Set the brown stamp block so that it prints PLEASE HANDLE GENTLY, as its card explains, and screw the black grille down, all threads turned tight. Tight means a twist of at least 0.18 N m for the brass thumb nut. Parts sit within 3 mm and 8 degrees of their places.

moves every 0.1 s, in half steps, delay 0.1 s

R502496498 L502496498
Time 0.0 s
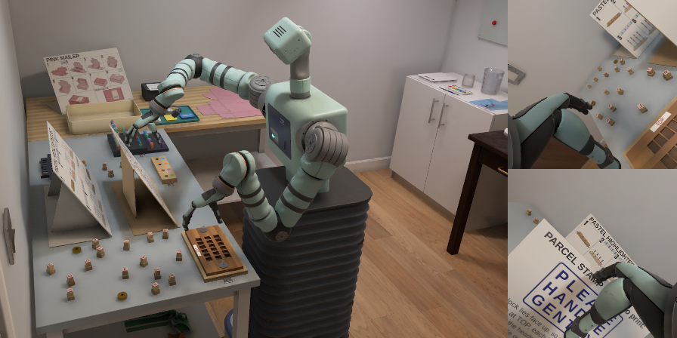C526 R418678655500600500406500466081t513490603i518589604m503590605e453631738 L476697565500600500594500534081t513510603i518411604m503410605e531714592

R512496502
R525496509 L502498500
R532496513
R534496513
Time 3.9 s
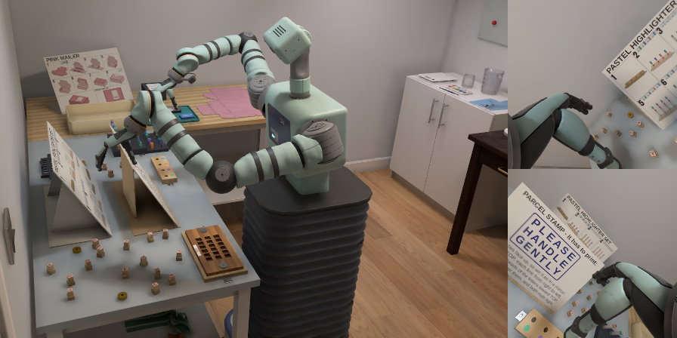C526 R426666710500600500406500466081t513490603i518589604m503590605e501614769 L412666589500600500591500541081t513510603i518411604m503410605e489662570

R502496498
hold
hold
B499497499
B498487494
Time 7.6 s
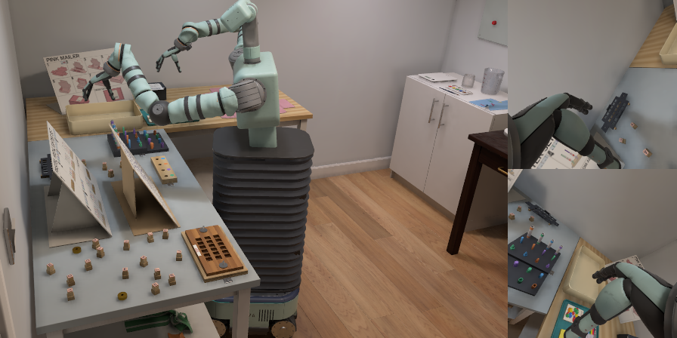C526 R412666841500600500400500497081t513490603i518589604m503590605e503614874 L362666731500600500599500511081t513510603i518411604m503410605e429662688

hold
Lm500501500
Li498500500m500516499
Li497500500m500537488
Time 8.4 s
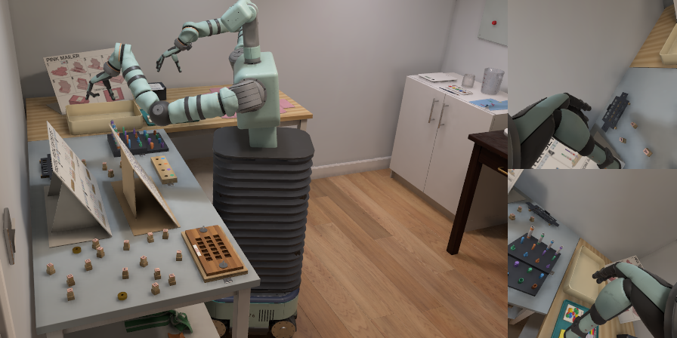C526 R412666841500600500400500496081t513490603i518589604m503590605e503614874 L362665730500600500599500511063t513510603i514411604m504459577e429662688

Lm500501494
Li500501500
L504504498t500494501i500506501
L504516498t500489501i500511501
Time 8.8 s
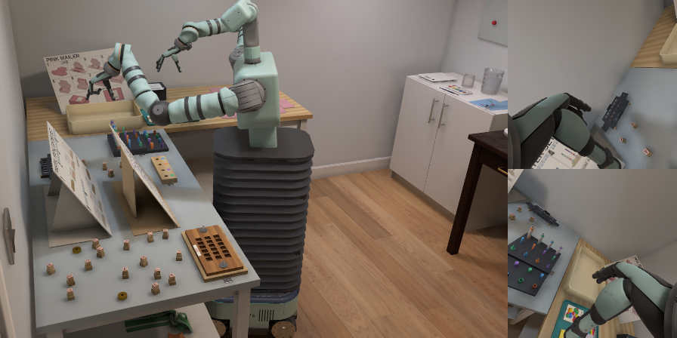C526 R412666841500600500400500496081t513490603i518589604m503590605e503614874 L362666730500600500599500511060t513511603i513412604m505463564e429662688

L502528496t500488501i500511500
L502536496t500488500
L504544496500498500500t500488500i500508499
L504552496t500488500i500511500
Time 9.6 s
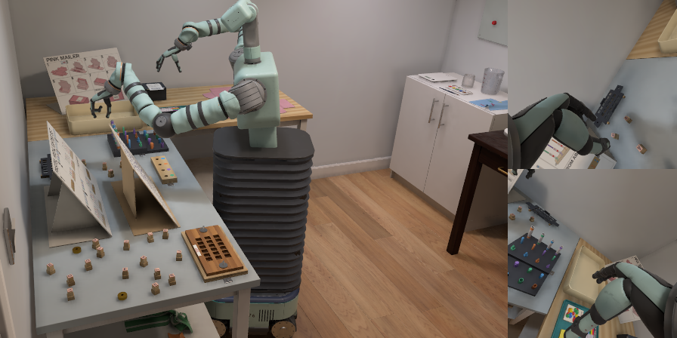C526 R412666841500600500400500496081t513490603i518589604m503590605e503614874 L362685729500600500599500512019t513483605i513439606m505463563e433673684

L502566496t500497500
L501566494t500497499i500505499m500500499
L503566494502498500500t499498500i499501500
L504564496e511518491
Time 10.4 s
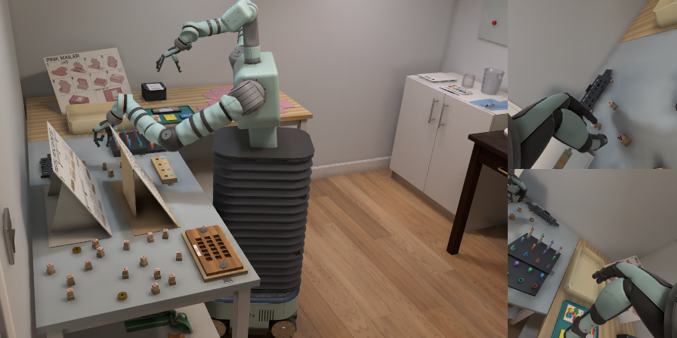C526 R412666841500600500400500496081t513490603i518589604m503590605e503614874 L362715728500600500599500514012t512478605i513443606m505464562e439684681

L504542498
L504538498
L502534498
L502530498
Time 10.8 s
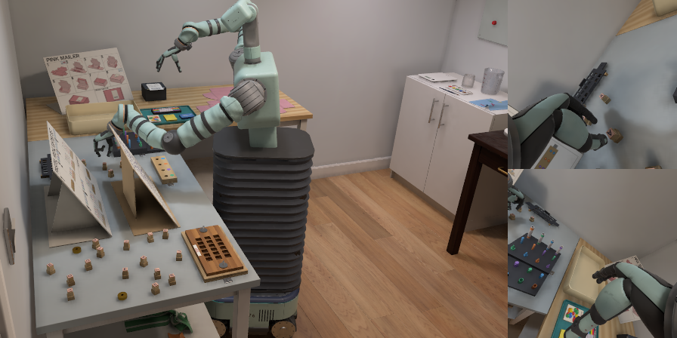C526 R412666841500600500400500496081t513490603i518589604m503590605e503614874 L362725728500600500599500515012t512478605i513443606m505464563e441687681

L502526498
L502520498
L502516498
L502512500
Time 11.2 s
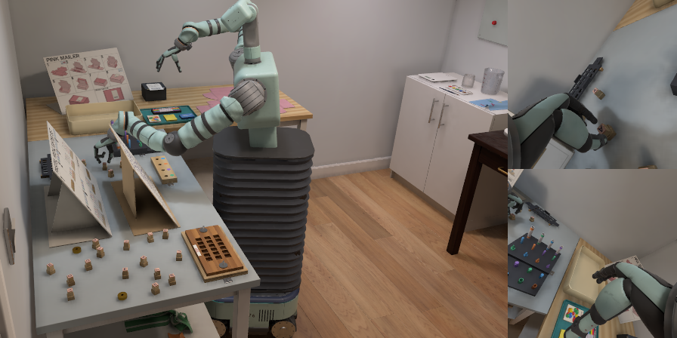C526 R412666841500600500400500496081t513490603i518589604m503590605e503614874 L362732728500600500599500515012t512478605i513443606m505464563e442688682

L504506500
L504500498
hold
hold
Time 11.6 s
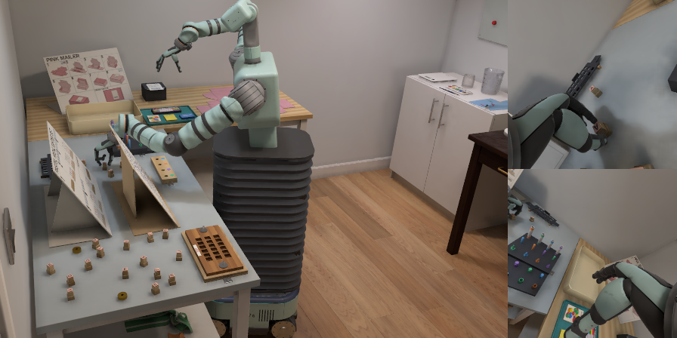C526 R412666841500600500400500496081t513490603i518589604m503590605e503614874 L362734728500600500599500515012t512478605i513443606m505464563e442689682

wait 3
L500498500t500496500i500505500
L498498502t500494500i500506500
Lt501494500i501507500
L502496500500500502500t501494500i501507500
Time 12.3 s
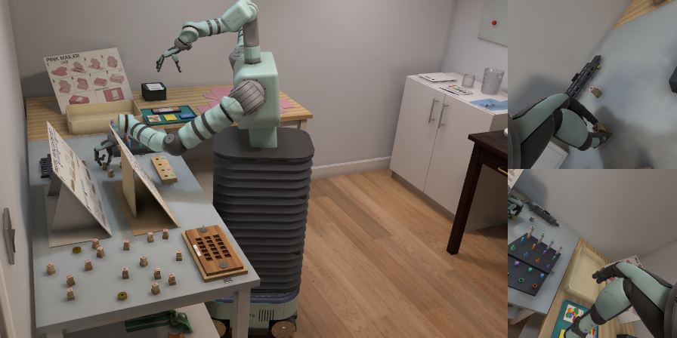C526 R412666841500600500400500496081t513490603i518589604m503590605e503614874 L361734728500600500599500515006t512474605i513448606m505464563e442688683

Lt500498500i500504500
Lt501495498i501505498m500500499
Lt501493497i501506497m500500497
Lt500491498i501508498
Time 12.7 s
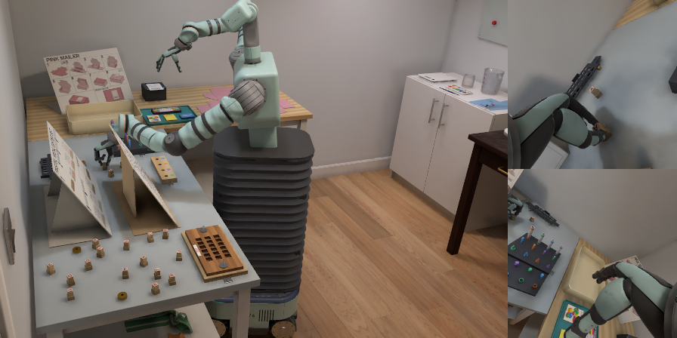C526 R412666841500600500400500496081t513490603i518589604m503590605e503614874 L361734728499600500599500515004t513473605i513450606m505463562e442689683

Li501508498m500500497
L502492498m500500497
L502468498
L504440500t501492498m500500497e489484491
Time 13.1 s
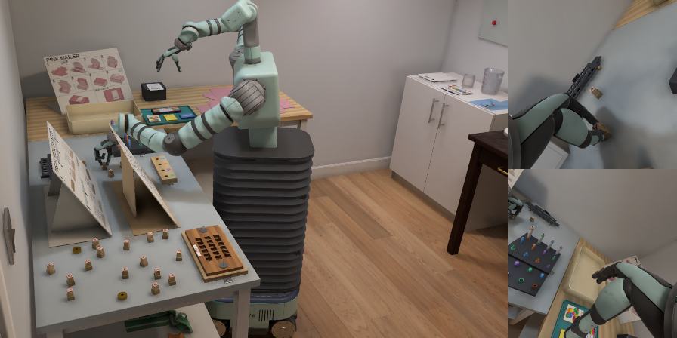C526 R412666841500600500400500496081t513490603i518589604m503590605e503614874 L361733728500600500599500515003t512473605i513450606m505463558e442689683

L512418503
L525408505
L543412507500506500500
L559422503500514500500
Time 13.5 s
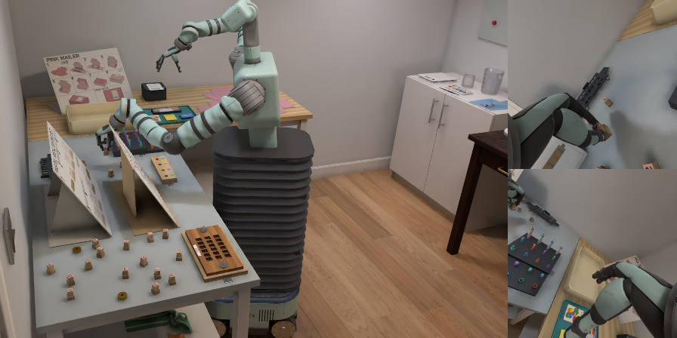C526 R412666841500600500400500496081t513490603i518589604m503590605e503614874 L365715729499600501599501514003t512473605i513451606m505463556e441686680

L573442486500534500500
L583462466500552502500e533520416
L589478454500564504500
L590488445500568504500
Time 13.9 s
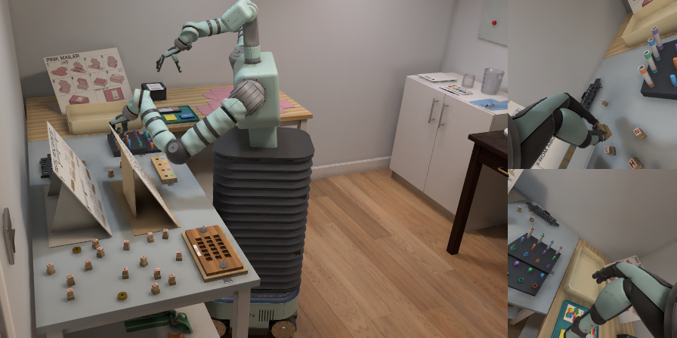C526 R412666841500600500400500496081t513490603i518589604m503590605e503614874 L381705725496600501599504484003t512473605i513451606m505463556e446691669

L590492443500572504500
L588496444498574504500
L586498442497574506500
L586500442499574506500e574490421
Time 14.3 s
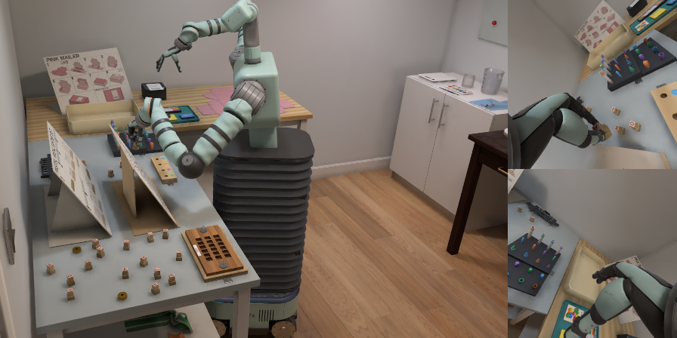C526 R412666841500600500400500496081t513490603i518589604m503590605e503614874 L400703713492600503576508436003t512473605i513451606m505463556e460692646

L586500442497574506500e573486433
L586500440495574507500e568478440
L586498442495574507500e562474447
L586500442495574507500e555470451
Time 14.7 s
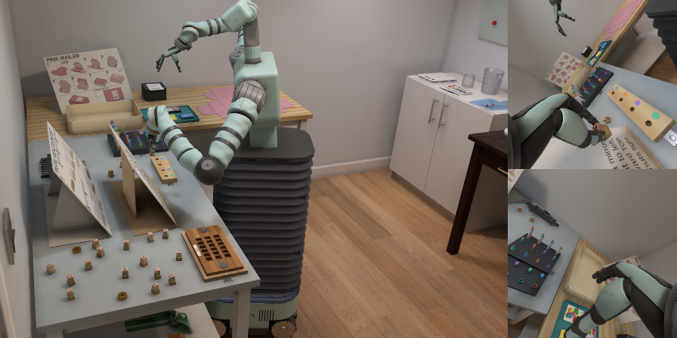C526 R412666841500600500400500496081t513490603i518589604m503590605e502614874 L419704701487599505530509405003t512473605i513451606m505463556e476689630

L586500442493574507500e551466456
L586498442493574509500e548464462
L586498442493574509500e547460467
L586500442491572509500t502492498e545458471
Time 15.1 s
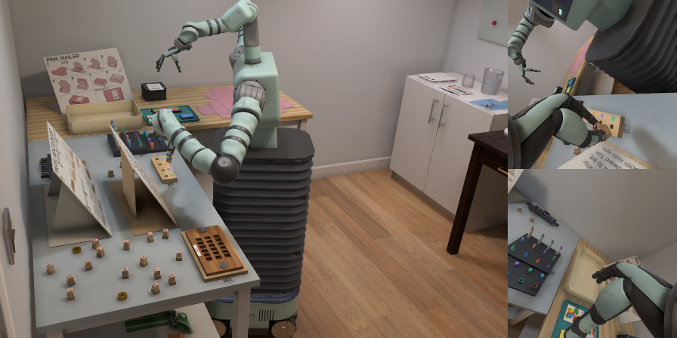C526 R412666841500600500400500496081t513490603i518589604m503590605e502614874 L437704688483598508475504403003t512473605i513451606m505463556e489682621

L586500442489572509500e543454473
L586500442487572510500e545450473
L581502436487570510500e552450476
L573504431489562507500e560454481
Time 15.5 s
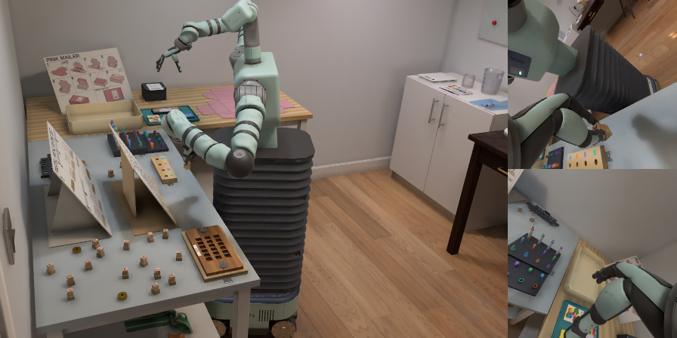C526 R412666841500600500400500496081t513490603i518589604m503590605e502614874 L455704676479597510429492430003t513473605i513451606m505463556e500673614

L557510421491548507500e567464490
L542516411493536505500e568476498
L527522404494522501500
L515524402496512500500
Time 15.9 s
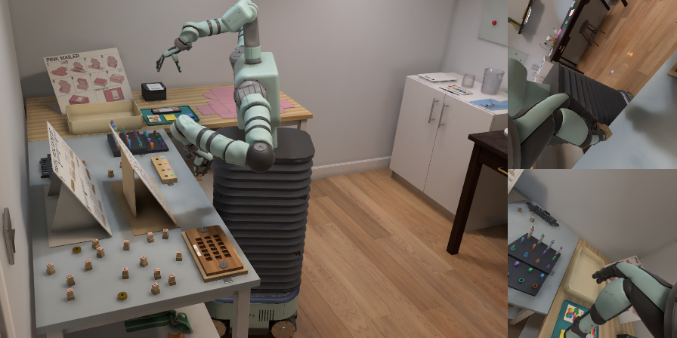C526 R413666841500600500400500496081t513490603i518589604m503590605e502614874 L466707658477597512411484458003t513473605i513451606m505463556e516666612

L507526403e540482501
L505526401e528482501
L509524400e522484501
L515522402e525490503
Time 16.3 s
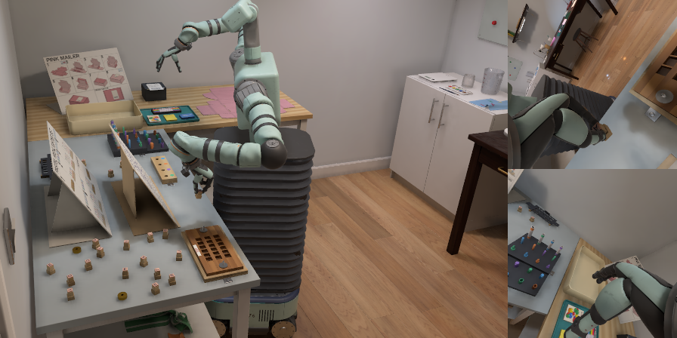C526 R412666841500600500400500496081t513490603i518589604m503590605e502614874 L467713637477597513409484461003t513473605i513451606m505463556e525663613

L525518405e523488503
L534516406e525486503
L538514409e521490504
L538512413e516486502
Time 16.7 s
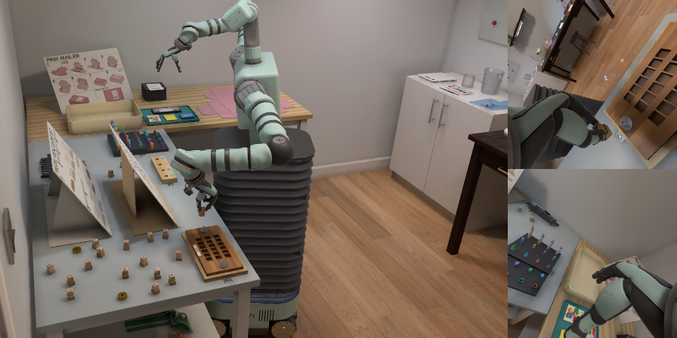C526 R412666841500600500400500496081t513490603i518589604m503590605e502614874 L473717616477597513409484461003t513473605i513451606m505463556e530660614

L534508426
L527508439
L521510453
L516508468
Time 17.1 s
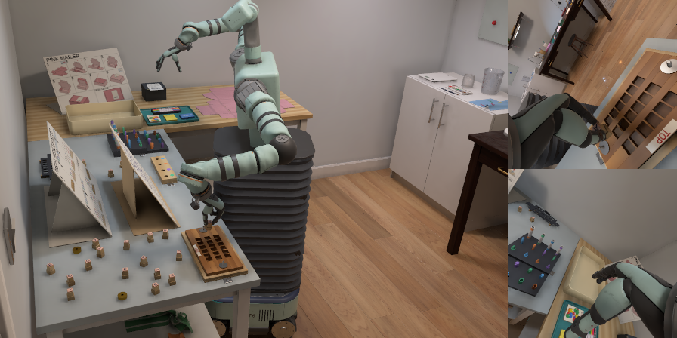C526 R413666841500600500400500496081t513490603i518589604m503590605e502614874 L479720601477597513409484461003t513473605i513451606m505463556e532659614

L510504485
hold
L502496500498500500500
hold
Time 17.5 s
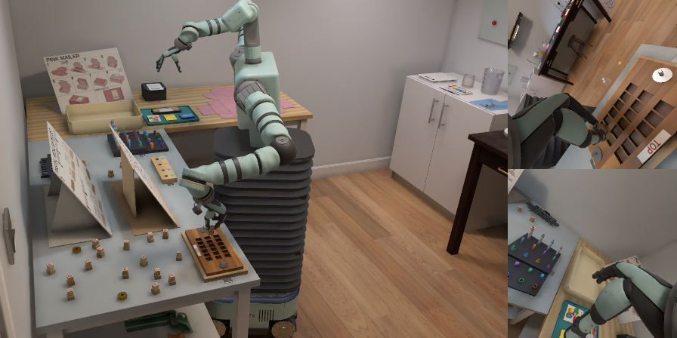C526 R412666841500600500400500496081t513490603i518589604m503590605e502614874 L481721598477597512409484461003t513473605i513451606m505463556e532660615

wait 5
L500496502
hold
hold
L502498502
hold
L502500502
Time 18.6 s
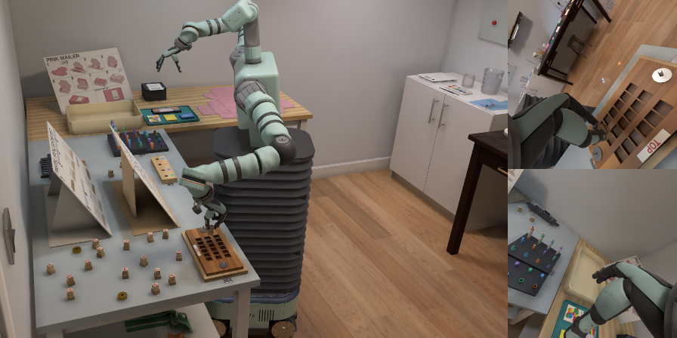C526 R412666841500600500400500496081t513490603i518589604m503590605e502614874 L480721598477597512409483461003t513473605i513451606m505463556e532660615

L500514502496502500500
L500530502494506501500
L500528502
L502520502
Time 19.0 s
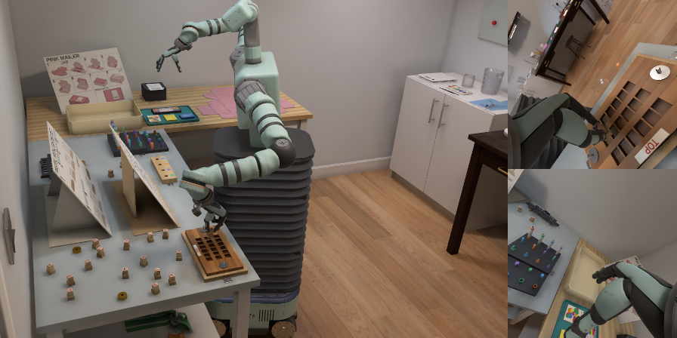C526 R413666841500600500400500496081t513490603i518589604m503590605e502614874 L480725598477597510409483464003t513473605i513451606m505463556e532664615

L502512500
L502506500
L506502499498500500500
L510498497
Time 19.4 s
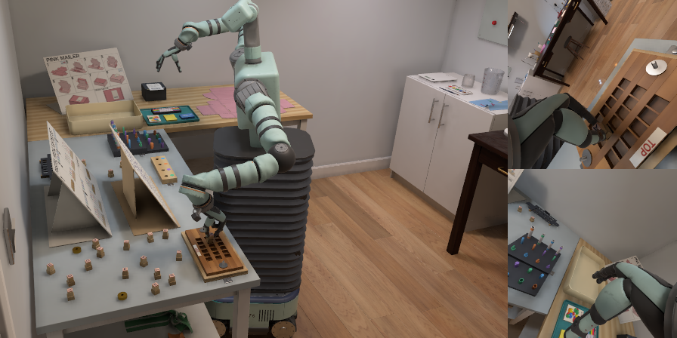C526 R412666841500600500400500496081t513490603i518589604m503590605e502614874 L480728598477597510408482464003t513473605i513451606m505463556e532667616

L504498500495500491500
L496498502492500481500
L493500505491500477500
L493502505491500477500
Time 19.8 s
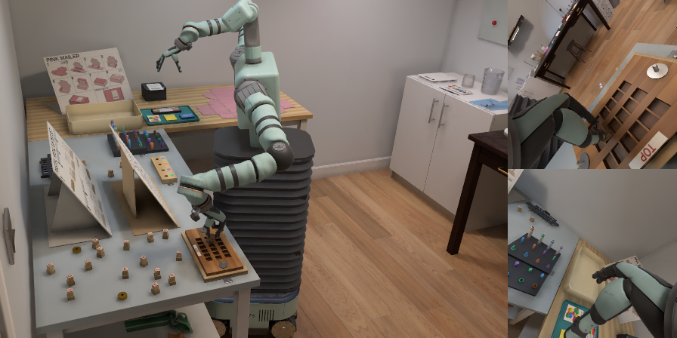C526 R413666841500600500400500497081t513490603i518589604m503590605e502614874 L481729598484599506407488465003t513473605i513451606m505463556e529665615

L493504505492500479500
L494504505492500483500
L496502502495500491500
L498502502
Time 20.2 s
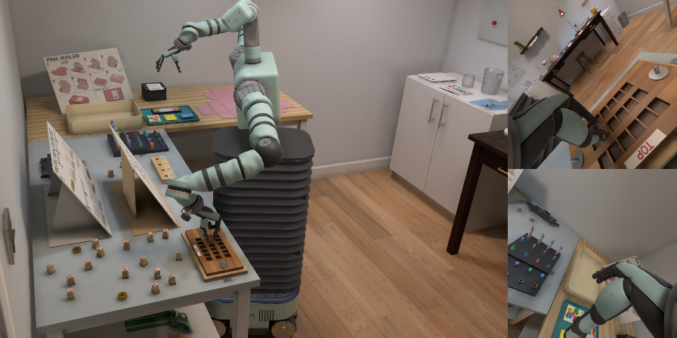C526 R412666841500600500400500496081t513490603i518589604m503590605e502614874 L479730598501600499406500465003t513473605i513451606m505463556e520661612

hold
hold
Lt499491498
hold
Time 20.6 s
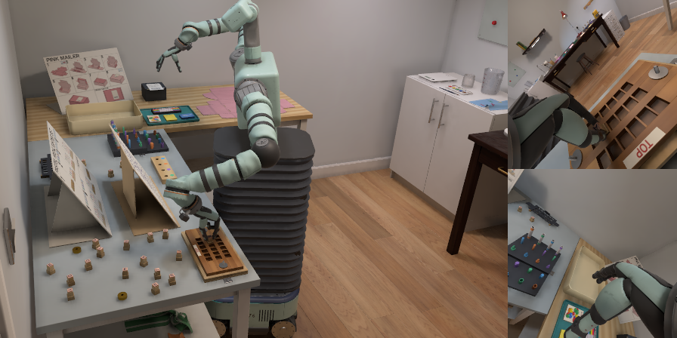C526 R413666841500600500400500496081t513490603i518589604m503590605e502614874 L479731598502600499406501465003t513473605i513451606m505463556e519661612

hold
Lt500496499i501504499
Lt501500500i500501500
Lt500501500i500499500
Lt500502500i500498500
Lt500502500i500498500
Lt500503500i499497500
